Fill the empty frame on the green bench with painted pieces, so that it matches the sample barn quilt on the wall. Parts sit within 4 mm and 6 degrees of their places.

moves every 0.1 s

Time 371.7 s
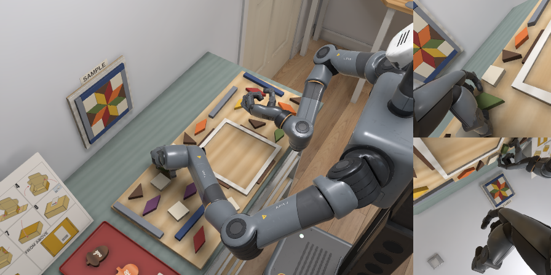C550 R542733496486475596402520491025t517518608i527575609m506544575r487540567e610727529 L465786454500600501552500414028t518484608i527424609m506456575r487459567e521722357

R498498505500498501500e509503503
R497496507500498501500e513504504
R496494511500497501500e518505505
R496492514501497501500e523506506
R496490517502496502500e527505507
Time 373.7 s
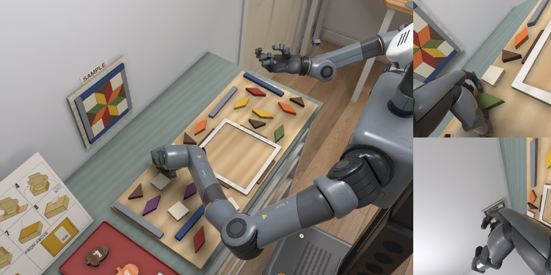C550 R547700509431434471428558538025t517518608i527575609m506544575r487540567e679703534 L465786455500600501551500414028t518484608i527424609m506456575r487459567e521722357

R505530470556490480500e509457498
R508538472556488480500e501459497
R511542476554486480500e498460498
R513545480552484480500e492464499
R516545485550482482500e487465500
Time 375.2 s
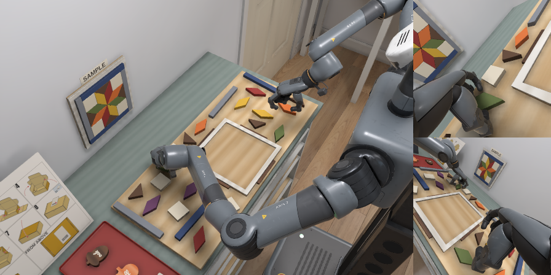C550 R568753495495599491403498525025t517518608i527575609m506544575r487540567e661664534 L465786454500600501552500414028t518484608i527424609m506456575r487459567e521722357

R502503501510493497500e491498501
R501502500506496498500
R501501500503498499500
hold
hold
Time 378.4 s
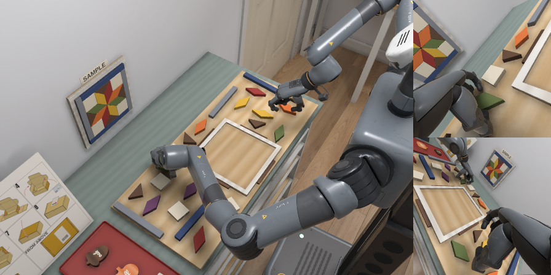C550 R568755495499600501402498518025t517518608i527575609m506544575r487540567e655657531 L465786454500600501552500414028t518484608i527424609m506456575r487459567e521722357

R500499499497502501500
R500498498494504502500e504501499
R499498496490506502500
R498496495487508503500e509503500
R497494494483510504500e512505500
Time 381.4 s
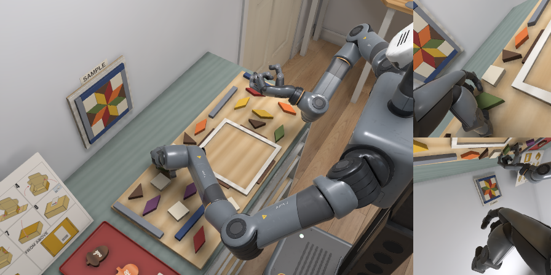C550 R546720508463457583407523470025t517518608i527575609m506544575r487540567e639714542 L465786454500600501552500414028t518484608i527424609m506456575r487459567e521722357

R505525488484503500500e471499498
R506522489487503500500e473498497
R507518491490503500500e476497497
R507515493492503500500e479496497
R506512494494503500500e482497497
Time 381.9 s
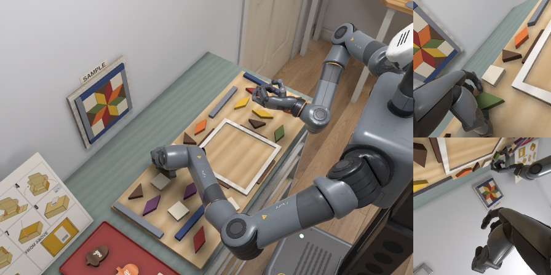C550 R550731503468474591406516471025t517518608i527575609m506544575r487540567e626713541 L465786454500600501552500414028t518484608i527424609m506456575r487459567e521722357

R505509495496502500500e486498497
R504506497497502499500e490498498
R503503498e493498499
hold
hold
R500500500
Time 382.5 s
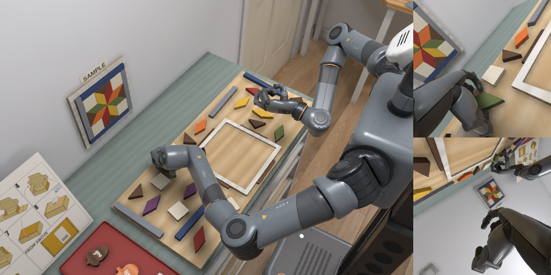C550 R551734502470477593405516473025t517518608i527575609m506544575r487540567e621712540 L465786454500600501552500414028t518484608i527424609m506456575r487459567e521722357

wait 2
R500500499
R497501497498499500500e496498499
R493503493496498499500e489495498
R490505488494497498500e482493496
R487507483492496498500e475490493
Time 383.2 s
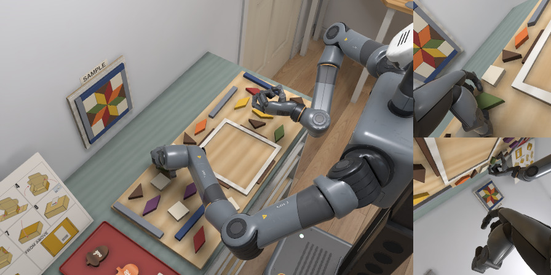C550 R548735499467483593406515470025t517518608i527575609m506544575r487540567e616710539 L465786454500600501552500414028t518484608i527424609m506456575r487459567e521722357

R484508478490495496500e470485491
R484510474490495495500e463479487
R485512472491495494500e460473484
R488513473492496493500e459467479
R491513476494497492500e460464473
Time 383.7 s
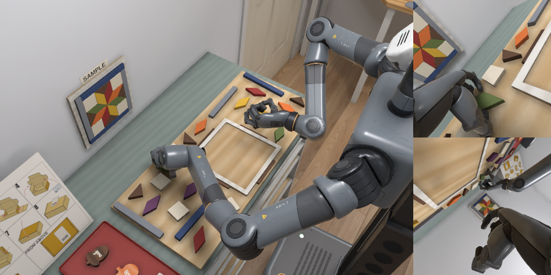C550 R540742486459501591410518459025t517518608i527575609m506544575r487540567e596698531 L465786454500600501552500414028t518484608i527424609m506456575r487459567e521722357

R495513481497499492500e462459469 Le500500500
R499511489500502493500e466457465
R501508497502505494500e471455460
R502503506505507496500e477454458
R503498514508508499500e483457457
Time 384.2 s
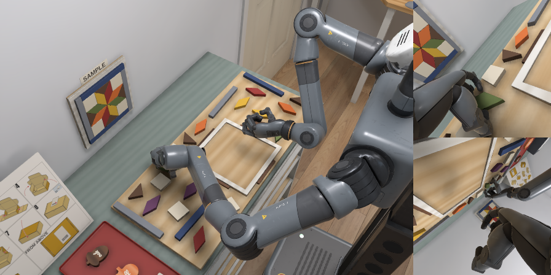C550 R539747482463503593411528464025t517518608i527575609m506544575r487540567e579676511 L465786454500600501552500414028t518484608i527424609m506456575r487459567e521722357

R504492519509509502500e488461456
R504488522509510504500e492466457
R503484523509510506500e496471462
R502482521509509507500e499477467
R502484518508507506500e501483474
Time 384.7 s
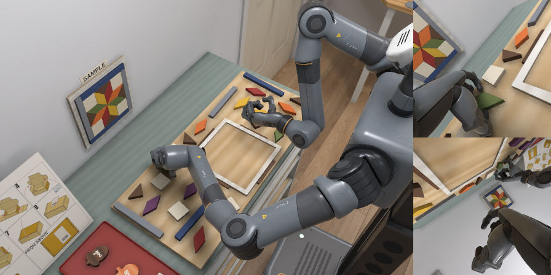C550 R541739493480483597404524484025t517518608i527575609m506544575r487540567e575658490 L465786454500600501552500414028t518484608i527424609m506456575r487459567e521722357

R502487513506505505500e501488481
R501492508503503503500e501493489
R500496503e501497495
R500499500500501500500
hold
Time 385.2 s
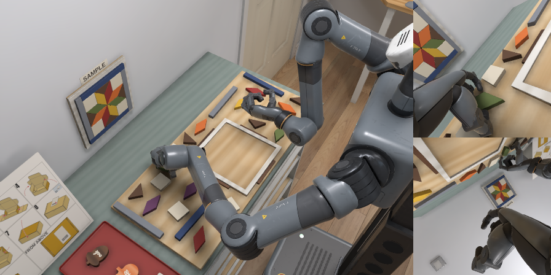C550 R542734497486477596402520490025t517518608i527575609m506544575r487540567e575654484 L465786454500600501552500414028t518484608i527424609m506456575r487459567e521722357

hold
hold
R500501499499499500500
R497504494496499499500e500503509
R493507487492498497500e501507521
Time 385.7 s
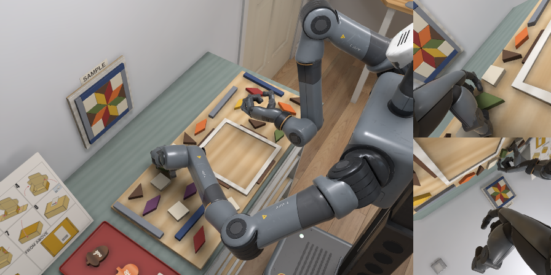C550 R541736495485481597403520489025t517518608i527575609m506544575r487540567e575655485 L465786454500600501552501414028t518484608i527424609m506456575r487459567e521722357

R488507482489497496500e503511532
R483504479486495497500e507516541
R477497481484494499500e512520549
R473487487485495502500e517523554
R471476500487496505500e524528556
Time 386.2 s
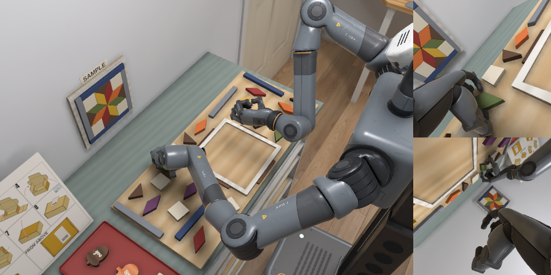C550 R531736486477505597405519477025t517518608i527575609m506544575r487540567e580664508 L465786454500600501552501414028t518484608i527424609m506456575r487459567e521722357

R471466516491498508500e531530555
R475460533496500510500e537529551
R482457546501503510500e541528545
R490458554505505510500e541525536
R497462554507506509500e539520529
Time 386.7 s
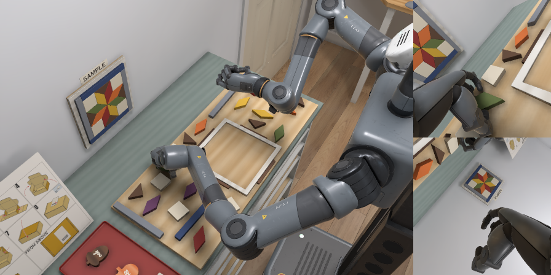C550 R520714508480506598402501480025t517518608i527575609m506544575r487540567e600679533 L465786454500600501552500414028t518484608i527424609m506456575r487459567e521722357

R503468548509506507500e534515522
R506477538508505505500e527511515
R505486523506504503500e515506507
R502494510e507502504
hold
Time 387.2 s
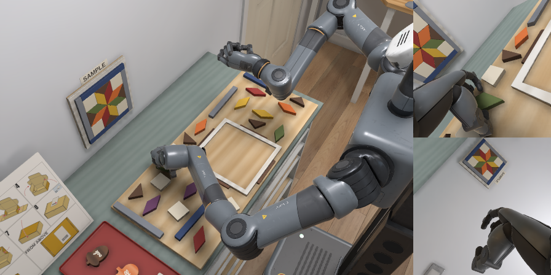C550 R522705522487496599401497487025t517518608i527575609m506544575r487540567e611684539 L465786454500600501552500414028t518484608i527424609m506456575r487459567e521722357

hold
hold
hold
R502503495
R505512483499501499500
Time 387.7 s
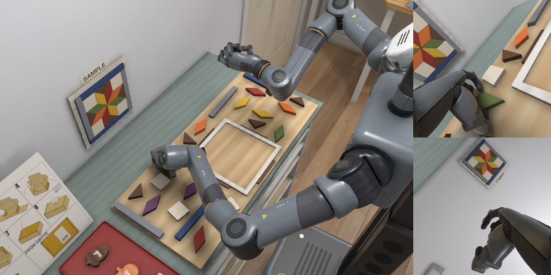C550 R523706520487496599401497487025t517518608i527575609m506544575r487540567e611684539 L465786454500600501552500414028t518484608i527424609m506456575r487459567e521722357

R511523468498502497500e478522490
R515526463497502496500e478529489
R514520470497502497500e484524491
R508510485
R503503495
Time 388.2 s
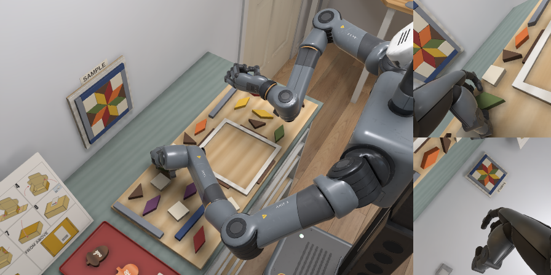C550 R528716506490500599401501490025t517518608i527575609m506544575r487540567e602695535 L465786454500600501552501414028t518484608i527424609m506456575r487459567e521722357

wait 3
R500499500
hold
R500499500
R500499500
hold
hold
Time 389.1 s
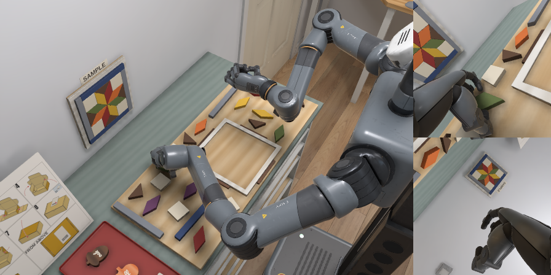C550 R528716506490500599401501490025t517518608i527575609m506544575r487540567e602695535 L465786454500600501552500414028t518484608i527424609m506456575r487459567e521722357

hold
R500500500500499499500
R499500501e503503502
R498499503500498499500e506507503
R497499504499497499500e509507505
R497498505499496499500e512508506
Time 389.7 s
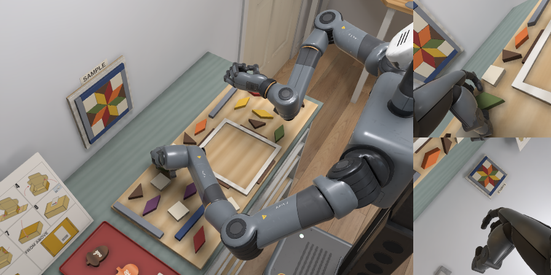C550 R527715507487501599401503487025t517518608i527575609m506544575r487540567e604697536 L465786454500600501552501414028t518484608i527424609m506456575r487459567e521722357

R497498507500495499500e516513507
R497495510501494499500e521515508
R497495512503493498500e524517508
R497492514505493499500e526516508
R499489517507492499500e530516507
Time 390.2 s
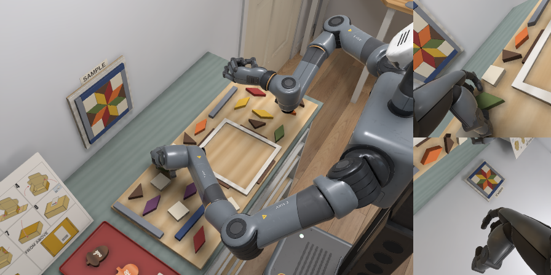C550 R525713513476499597403506476025t517518608i527575609m506544575r487540567e615705540 L465786454500600501552500414028t518484608i527424609m506456575r487459567e521722357

R501486519509492500500e536516508
R504482521513492500500e538514506
R508478522518493500500e540510505
R511474523522494499500e543509503
R514470521527495499500e545505502
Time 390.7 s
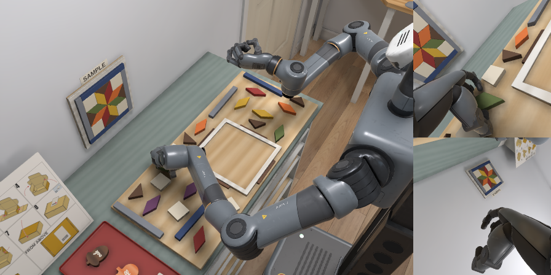C550 R527702524463474589407516467025t517518608i527575609m506544575r487540567e636711543 L465786454500600501552500414028t518484608i527424609m506456575r487459567e521722357

R518467517533496498500e546501500
R520466511539497497500e548497499
R521466504544497495500e547491496
R521469494548498492500e544487494
R519477483552498490500e539482492
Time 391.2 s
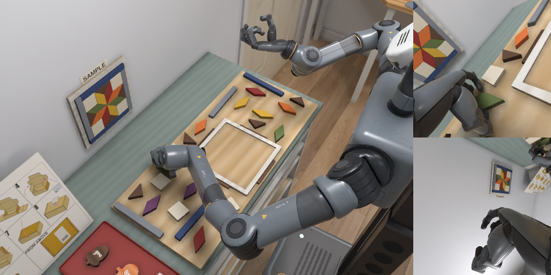C550 R537682527453426548412545484025t517518608i527575609m506544575r487540567e660708541 L465786454500600501551500414028t518484608i527424609m506456575r487459567e521722357

R515487472556498488500e535479492
R512499465558497487500e532473492
R509512460559495485500e525470492
R507526457560493483500e519468491
R507538458560492482500e513468492
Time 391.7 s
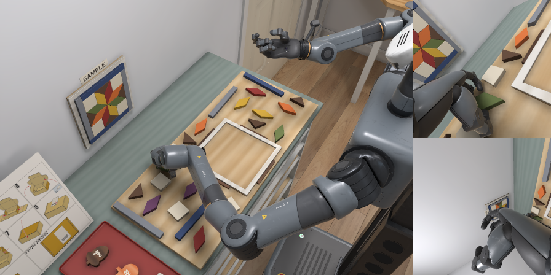C550 R543685505431438462427557538025t517518608i527575609m506544575r487540567e676693536 L465786454500600501552501414028t518484608i527424609m506456575r487459567e521722357

R509549462559490482500e507467493
R512556468557487482500e502468493
R516559475554485482500e498472494
R519560482552483482500e493473496
R521557488549482483500e488473497
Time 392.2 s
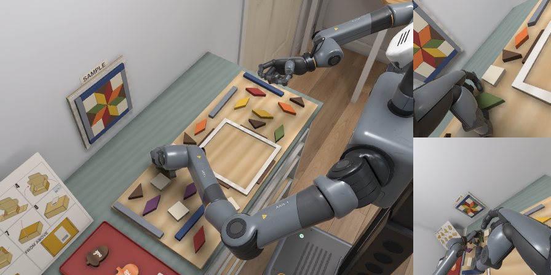C550 R550718488440528425429524566025t517518608i527575609m506544575r487540567e677676533 L465786454500600501552500414028t518484608i527424609m506456575r487459567e521722357

R522553493546481484500
R521547499542481486500
R520539504539481487500e482482500
R518533507535482488500e483487501
R516527507530483490500e482490501
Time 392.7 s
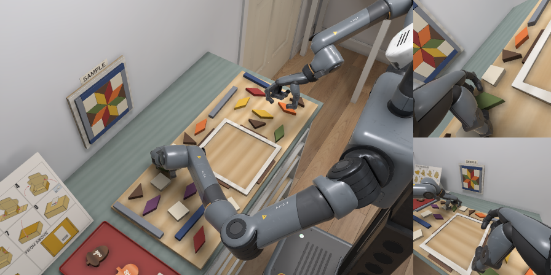C550 R562744489478588458411500547025t517518608i527575609m506544575r487540567e668667533 L465786454500600501552500414028t518484608i527424609m506456575r487459567e521722357

R513521507526485492500e483491501
R510516507523487493500e484494501
R507512506519488494500e486496501
R505508506516490495500e488497501
R504506505512492497500e491498501
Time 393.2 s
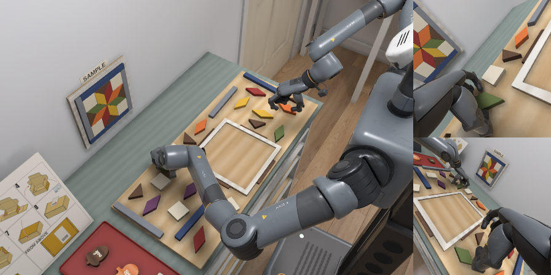C550 R568753494496600493403498523025t517518608i527575609m506544575r487540567e660664534 L465786454500600501552500414028t518484608i527424609m506456575r487459567e521722357

R503504503509495498500e493499501
R501502501505497499500e495500501
R500501500502499499500
R500500501
R500500501500500500500
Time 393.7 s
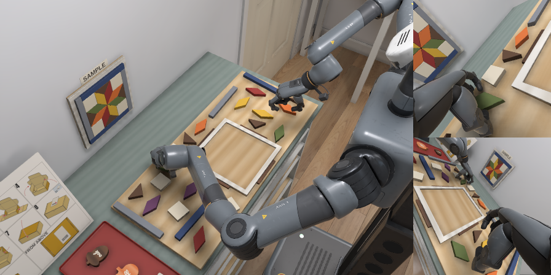C550 R569754495499600502402499518025t517518608i527575609m506544575r487540567e658663534 L465786454500600501552500414028t518484608i527424609m506456575r487459567e521722357

hold
hold
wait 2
R500500499
hold
hold
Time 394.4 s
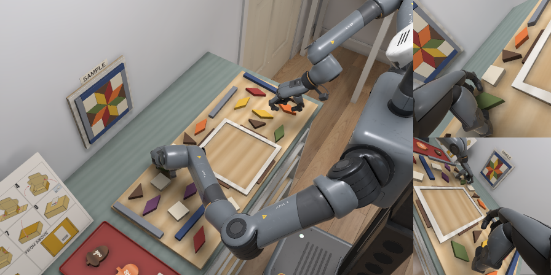C550 R569754495499600501402498518025t517518608i527575609m506544575r487540567e658663534 L465786454500600501552500414028t518484608i527424609m506456575r487459567e521722357

R501507500
R501516500e484493498
R500526500e470488497 L500500501
R499532500e461490496
R500534499e461496497
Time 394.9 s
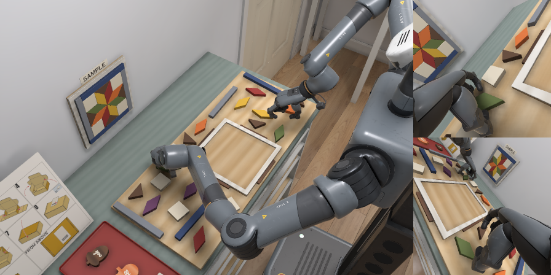C550 R569766495499600501402499518025t517518608i527575609m506544575r487540567e647660533 L465786455500600501552500414028t518484608i527424609m506456575r487459567e521722357

R500529500e469504499
R500519500
R500510499
R500504500
R500501500
